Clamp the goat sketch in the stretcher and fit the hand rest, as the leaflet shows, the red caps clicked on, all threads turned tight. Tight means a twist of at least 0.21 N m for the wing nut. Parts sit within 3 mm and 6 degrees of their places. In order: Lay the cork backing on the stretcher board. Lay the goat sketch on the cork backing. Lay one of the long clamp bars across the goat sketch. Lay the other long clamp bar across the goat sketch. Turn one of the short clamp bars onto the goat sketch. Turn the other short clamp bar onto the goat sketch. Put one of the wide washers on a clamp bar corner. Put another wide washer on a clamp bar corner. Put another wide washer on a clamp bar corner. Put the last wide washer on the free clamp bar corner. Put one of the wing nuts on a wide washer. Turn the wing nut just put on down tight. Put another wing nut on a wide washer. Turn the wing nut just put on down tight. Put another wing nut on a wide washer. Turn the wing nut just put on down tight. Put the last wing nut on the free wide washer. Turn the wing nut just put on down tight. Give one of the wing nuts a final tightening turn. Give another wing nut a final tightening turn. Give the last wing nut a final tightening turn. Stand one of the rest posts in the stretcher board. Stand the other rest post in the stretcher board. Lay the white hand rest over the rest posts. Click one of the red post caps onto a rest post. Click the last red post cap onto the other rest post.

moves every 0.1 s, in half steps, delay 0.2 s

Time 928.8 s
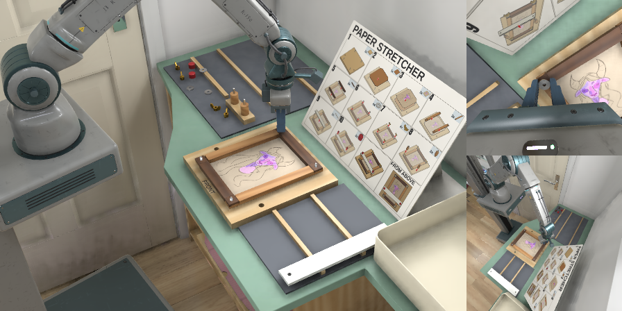C540 R513755580500600500495500400021e455631568

hold
hold
R500500498500500500511
hold
R500500500
hold
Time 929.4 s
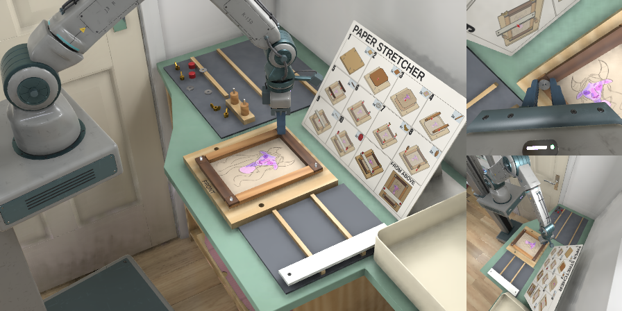C540 R513756580500600500495500400021e456632568

R500494500
R500486500
R496468502
R493450509
R476448530
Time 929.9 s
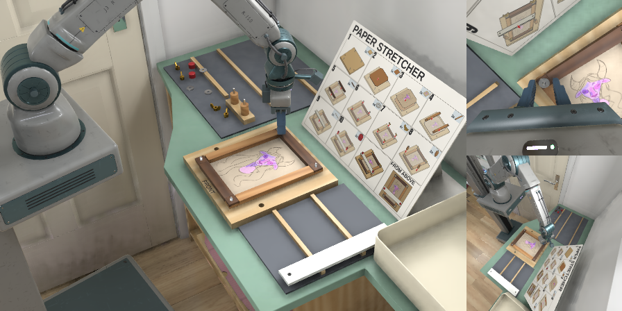C540 R513755580500600500495500400032e455631568

R448462562
R425480587
R418492596
R418498596
R418500596500498502500
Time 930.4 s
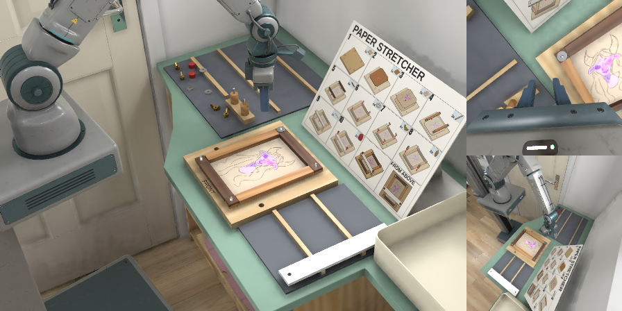C540 R504745591500600500495500400032e446622573

R418500596
R418500596
R418502596
R418504596
R423520587
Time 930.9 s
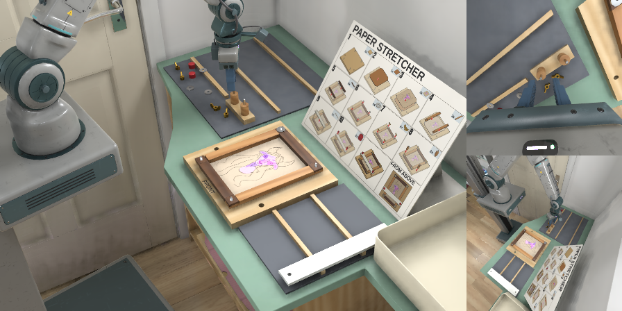C540 R480745618500600500496500400032e434619587

R435544574
R457560551
R479562523
R494546504
R500522498
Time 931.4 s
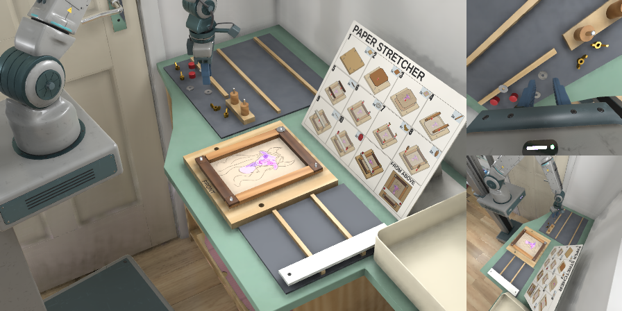C540 R464755636500600499496499400032e425623601

hold
hold
R502520500
R502538502
R502532502
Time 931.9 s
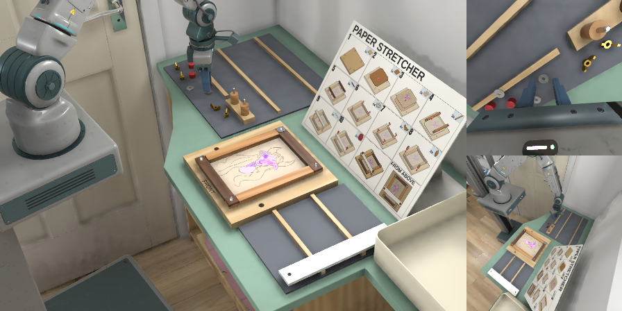C540 R464759636500600500496500400032e427627603

hold
R500500498
hold
R500500500500500500485
hold
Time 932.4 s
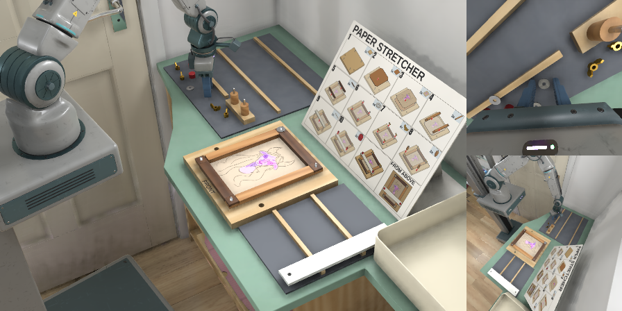C540 R464764636500600500496500400032e429631605

hold
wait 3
R500492500
R500482500
R500458500
R504436496
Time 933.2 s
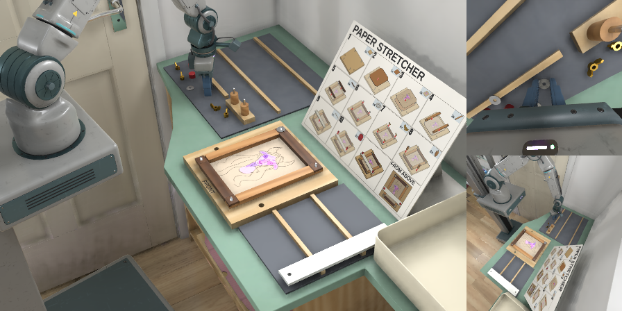C540 R464764636499600500496500400020e429631605

R518422473
R537424446
R557448420
R570476405
R575494397
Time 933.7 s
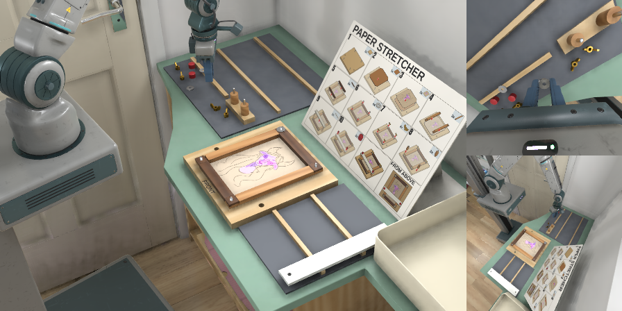C540 R467748631500600500496500400020e426620596

R575498395
R573500395
R575500397
R575500397
R573500395
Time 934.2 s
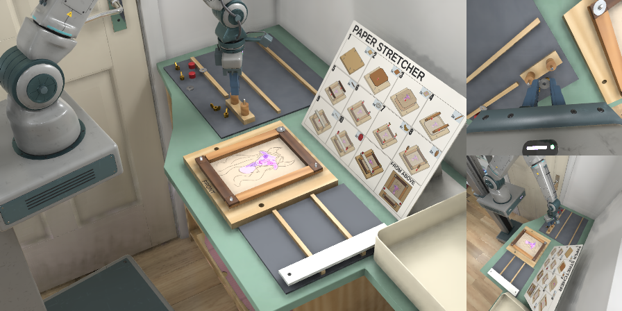C540 R486745605500600500496500400020e437618581

R573500395
R575500397
R575500397
R575500397
R573500397
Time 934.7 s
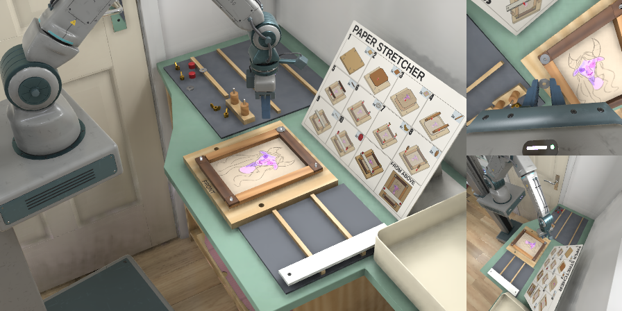C540 R506745579499600500496500400020e448621567

R573502397
R572508399
R566516406
R546530437
R522540471
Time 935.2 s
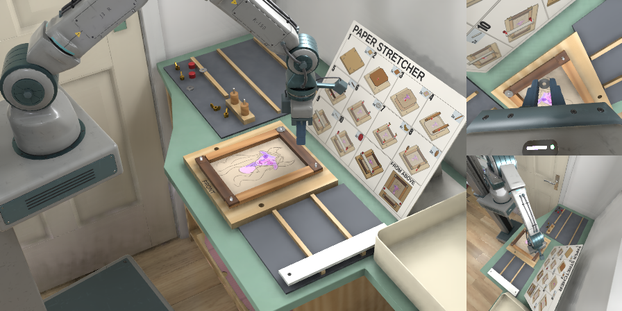C540 R526746552499600500496500400020e459630552

R506530494
R500512500
R500500500
hold
R500500500
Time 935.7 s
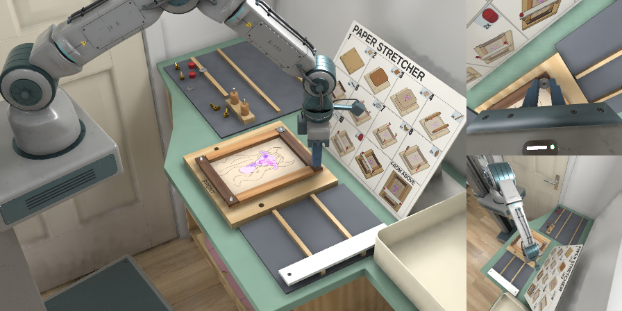C540 R532752543499600500496500400020e464638547

R500508500
R500516498
R500522500
R500520500
R498512500
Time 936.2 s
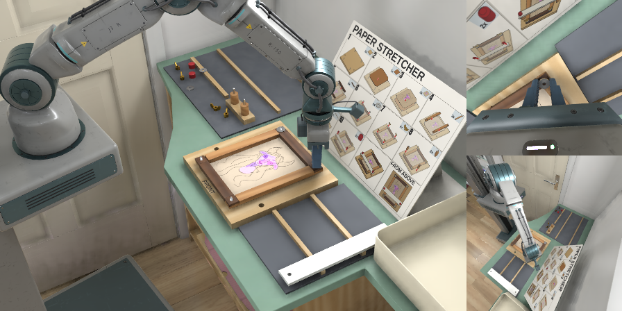C540 R532754543500600500496500400020e464639547

R500504500
hold
hold
R500500500500500500512
hold
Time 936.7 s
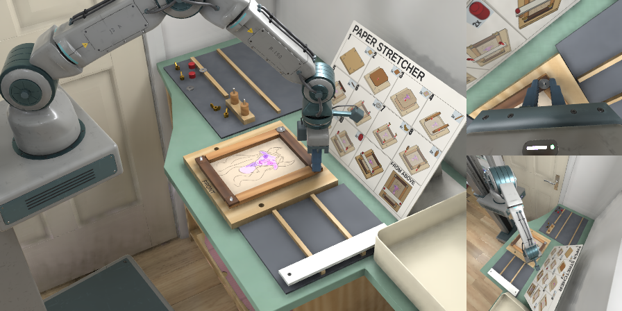C540 R532757543500600500496500400020e465641547

hold
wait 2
R500492500
R500482500
R496462504
R489448513
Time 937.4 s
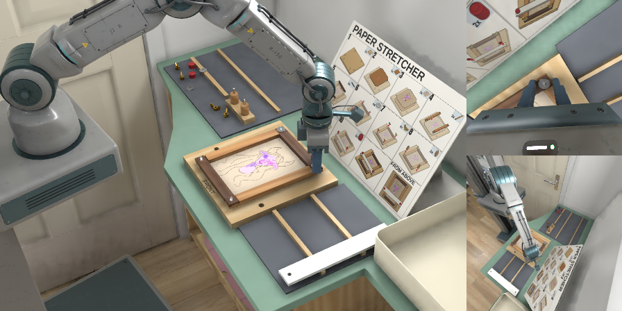C540 R532756543500600500496500400032e465640547

R467452542500498500500
R441468574500494500500
R424484595500492500500
R420494599500492500500
R422500597500492500500
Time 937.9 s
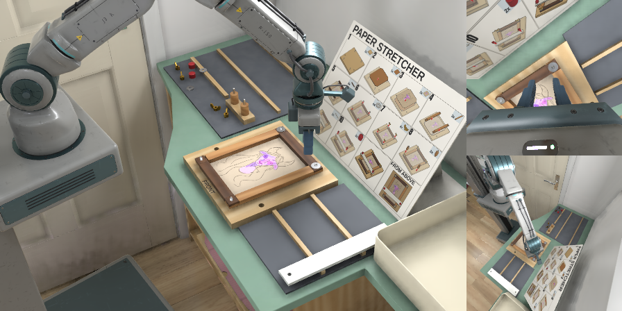C540 R525746551500600500498500400032e459630551

R422500597500492500500
R420500597500494502500
R420500597500494502500
R420500599500492500500
R420500599500492500500
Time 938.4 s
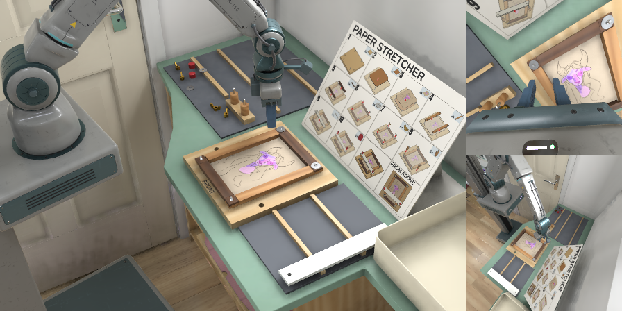C540 R507745574501600500504500400032e448620565

R420498599500492500500
R422500597500492502500
R422500597500492500500
R420500597500494500500
R420500599500492500500
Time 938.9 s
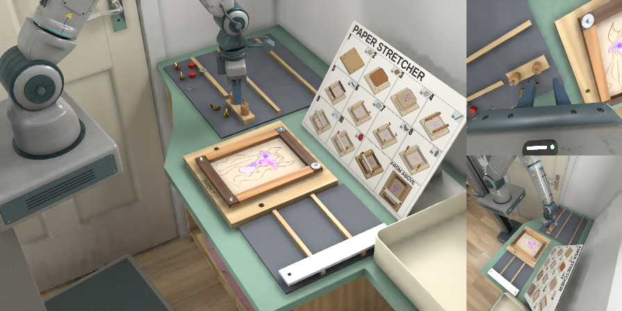C540 R484745602500600500511500401032e436616579

R420500597500492500500
R422502597500492500500
R422506597500494502500
R430526589500494502500
R441550572502494500500
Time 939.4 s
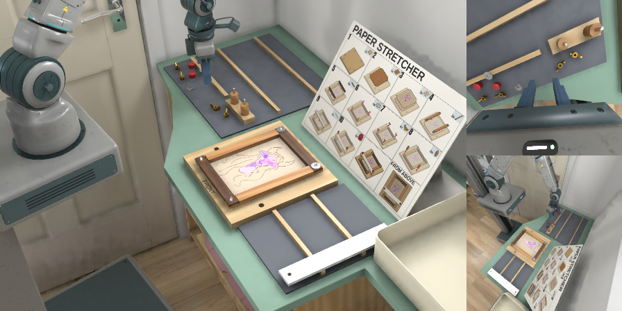C540 R463745627501600499518499402032e424616593

R465562544
R485560517
R498540502
hold
hold
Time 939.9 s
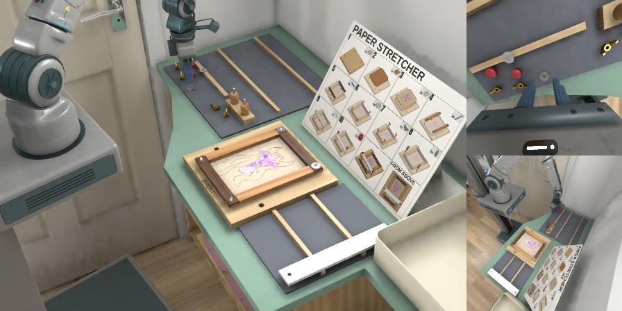C540 R450756642500600500522500402032e420624605

hold
R502520500
R502536500
R502530500
R500510500
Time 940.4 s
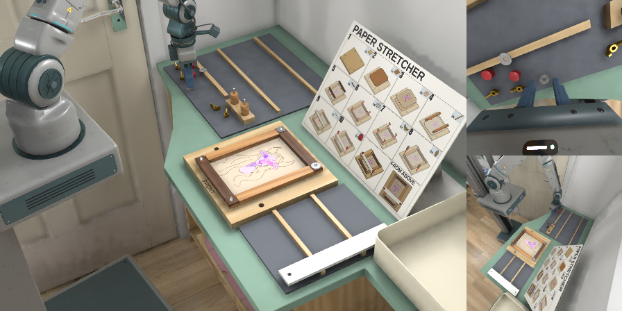C540 R450760642500600500522500402032e421627607

hold
R500502500500500500485
hold
hold
hold
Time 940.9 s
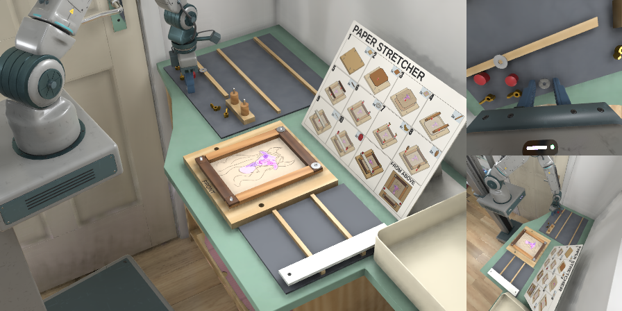C540 R450764643500600500522500402024e422629608

R500500498
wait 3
R500492500
R500480500
R502458496
R505440486
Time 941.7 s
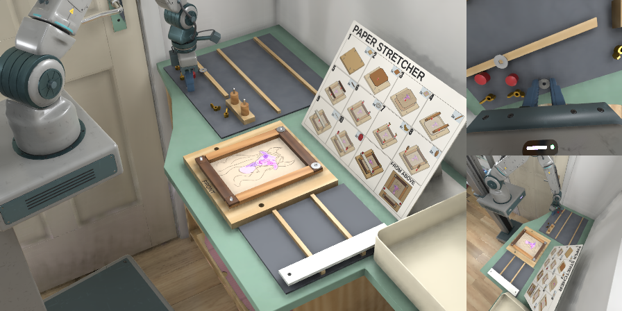C540 R451763642500600500522500402020e422629608

R514442445
R524458402
R530478378
R532492374
R530498372
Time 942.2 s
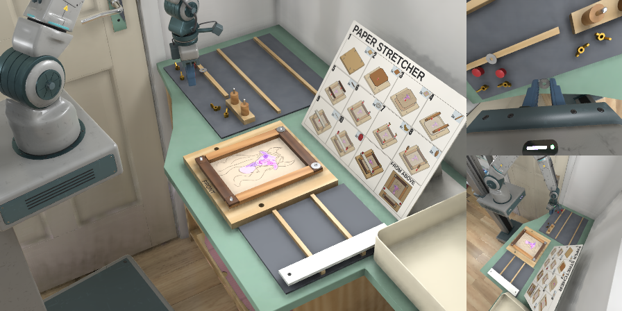C540 R454751629500600500522500402020e422618598

R532500370
R532498370
R532498372
R532498372
R532500370
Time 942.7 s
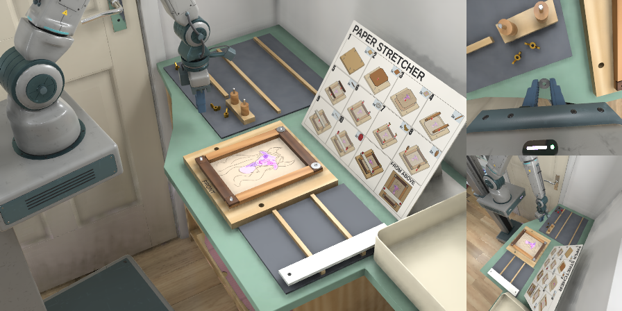C540 R463750595500600501522501402020e431612579

R532498372
R530498372
R532498372
R532498372
R532498372
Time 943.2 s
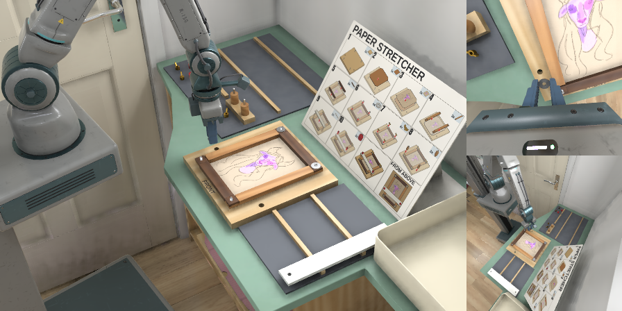C540 R471750562500600501522501402020e439610557

R530500372
R532500372
R530502378
R524508404
R514514435e511520453
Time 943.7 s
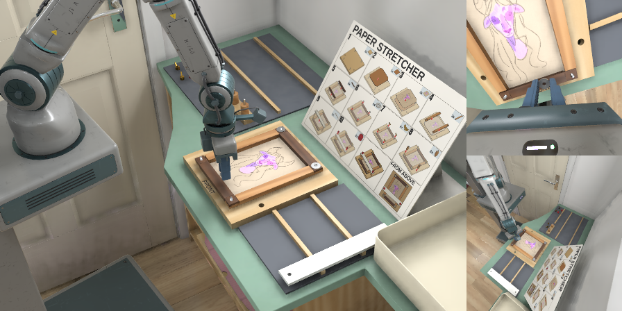C540 R480750529500600500522500402020e442611534

R508512469e508512473
Re503506492
hold
hold
R500506502
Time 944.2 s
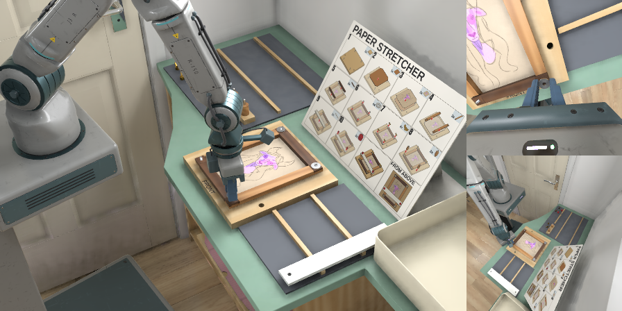C540 R482752517500600500522500402020e444615523

R500516502
R498522502
R498520500
R500512500
hold
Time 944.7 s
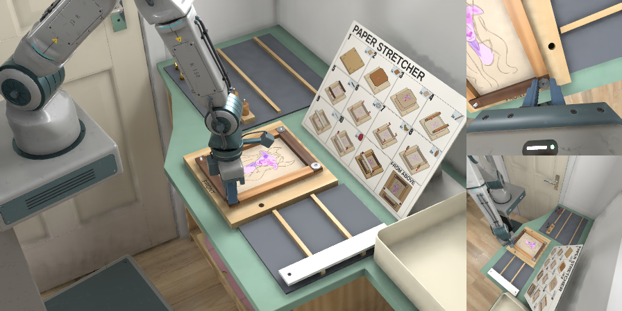C540 R482755518500600500522500402020e445616523

hold
hold
R498500500500500500512
hold
R500500500
hold
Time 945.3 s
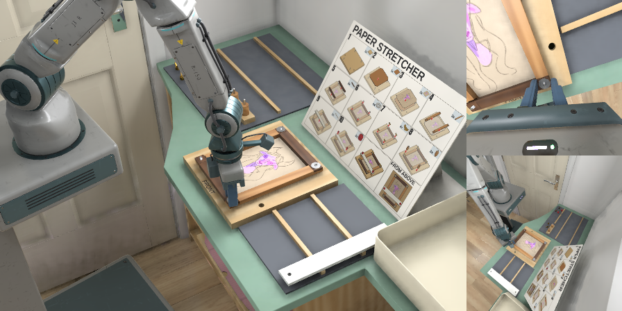C540 R482756518500600500522500402032e446617523

hold
R500492500
R500482502
R497476520500492500500
R493476549500482500496
R487482585500470500500
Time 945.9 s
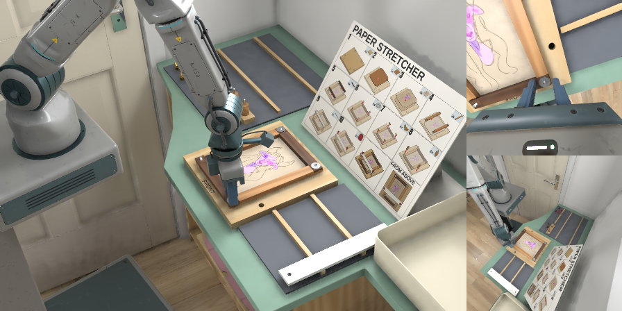C540 R482755518500600500522500402032e445616523

R483492613500460500500
R480498628500454502500
R480500630500452500500
R480500630500452500500
R480500630500452500500
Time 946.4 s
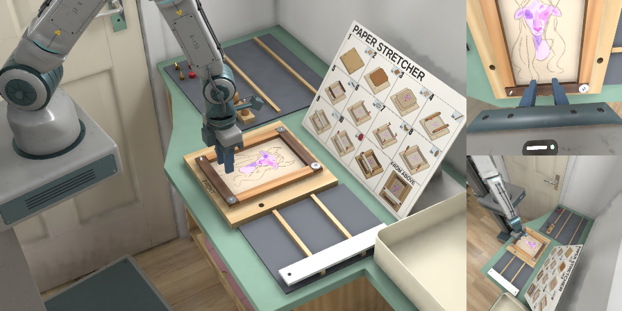C540 R478751543500600500552500414028e443612536

R480500630500452500500
R480500630500452500500
R480500630500454500500
R482500629500454500500
R480500630500452500500
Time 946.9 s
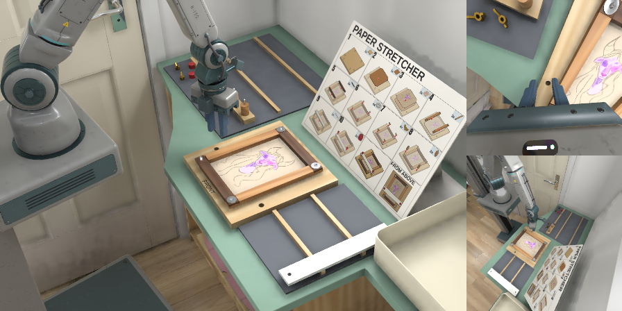C540 R473751577500600500583500444028e442612556

R480500630500452502500
R480500630500452502500
R480500630502452500500
R480500630502452500500
R480500630500454500500
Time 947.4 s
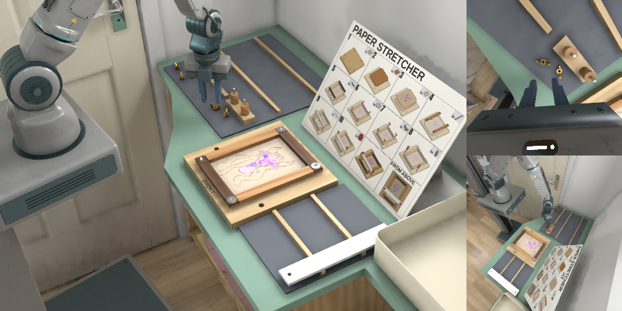C540 R468751611499600499599500484028e440616573

R482500629500454500500
R480500630502454500500
R482502627502454500500
R482508623500454500500
R486520593500466500500
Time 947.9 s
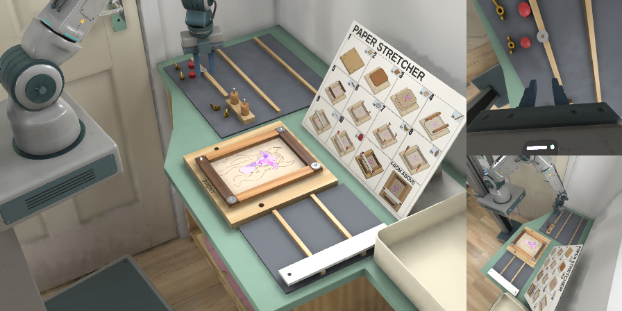C540 R462751644500600500597501526028e440626588

R492532555502480500500
R497528520
hold
hold
hold
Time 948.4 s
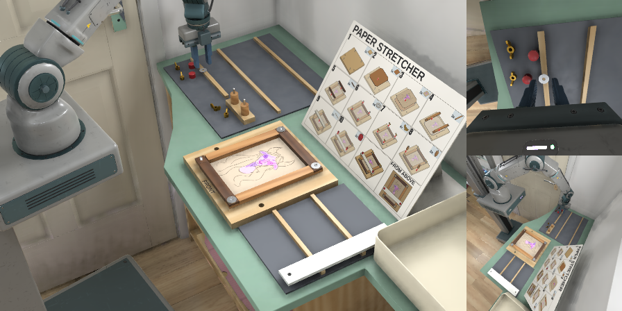C540 R459757661499600500589501546028e441638599

hold
R500500500500498500500
R500506500
R500526500
R500536498
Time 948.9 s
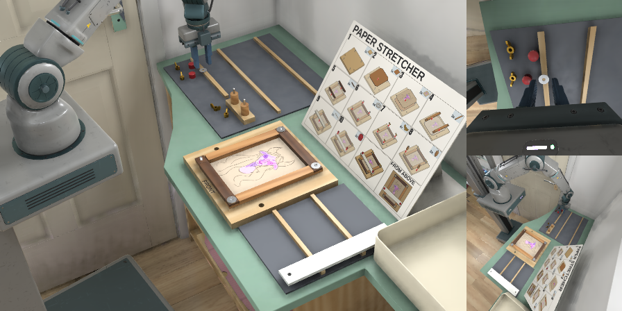C540 R459757661500600500588500547028e441638599

R498526498
R500506500
hold
R500500500500500500489
R500500500
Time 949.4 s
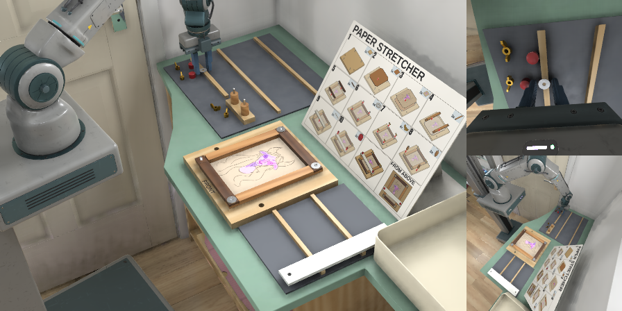C540 R459762661500600500588500547028e442641601

hold
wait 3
R500492500
R500480498500502500500
R501458490500504500500
R500444474500508500500
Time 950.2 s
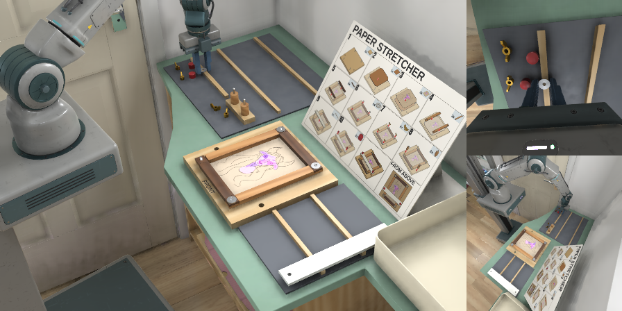C540 R459762661500600500588500547021e442641601

R501452430500518500500
R503472388500530500500
R505488365500538500500e497438430
R505494363498538500500
R503498364498538502500
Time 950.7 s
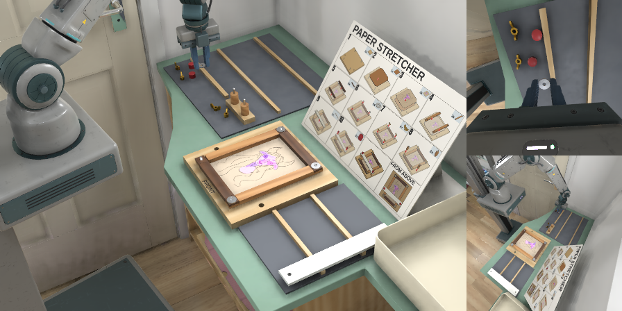C540 R460752651500600500593500538021e440628591

R503498364498538502500
R505498361500538500500
R505498363500538500500
R503498364500538500500
R503500364498538500500
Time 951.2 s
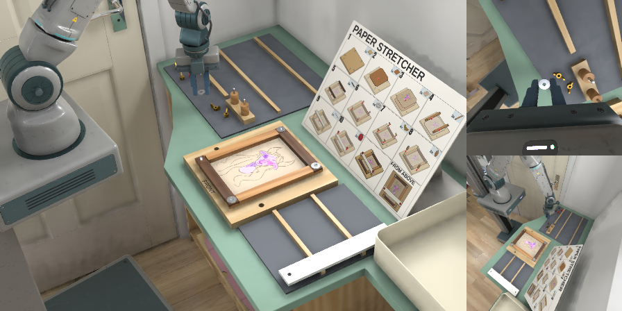C540 R461751612500600500600500501021e438615575

R503500364498538500500
R503500364500538500500
R505498363500538500500
R504500369500536500500
R503508398498528500500
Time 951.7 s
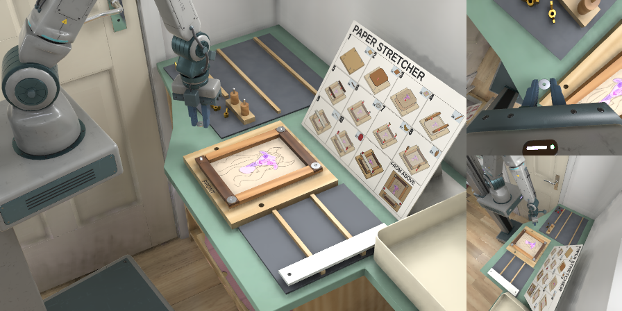C540 R462750577500600500594500467021e438609557

R501516430498520500500
R502514464
R501506488500504500500
hold
hold
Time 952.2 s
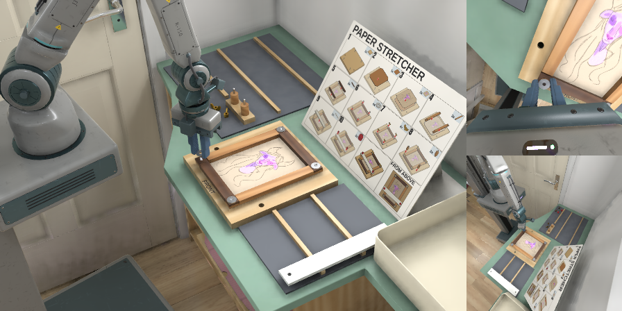C540 R463753554500600500585500447021e440609545

R498506502
R498512500
R498516500
R500516500
R500512500
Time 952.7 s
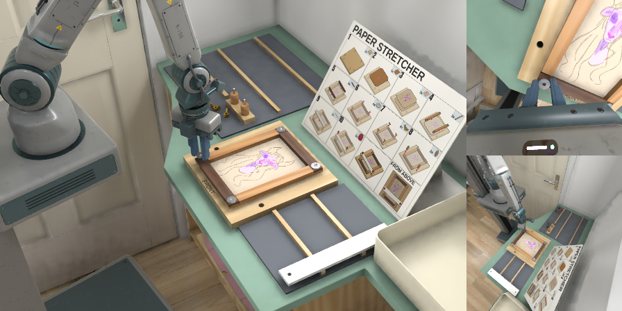C540 R463754554500600500584500446021e441610545

R500506500
hold
hold
R500500500500500500511
hold
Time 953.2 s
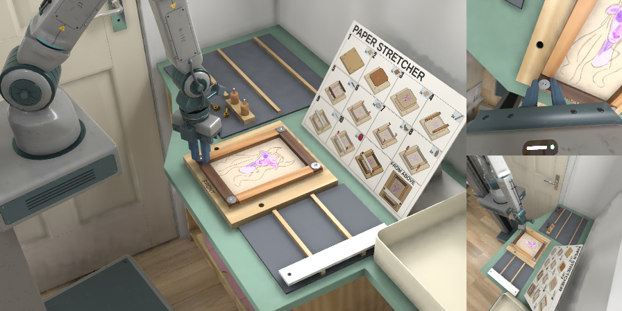C540 R463756554500600500584500446021e443612546

hold
hold
R500494500
R500484500
R503474508
